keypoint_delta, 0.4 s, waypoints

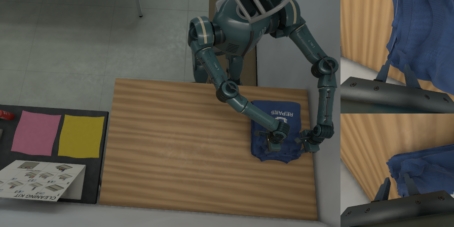R 511 1123 61, 7 95 -32, 8 31 95, 38. L 699 1139 58, 1 95 -32, 7 32 95, 38. Base. Camera 2018, -1 98 22, 100 1 0

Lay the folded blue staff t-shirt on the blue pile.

R496534497496509517496500519 L504533486497501522498510520 B500500500
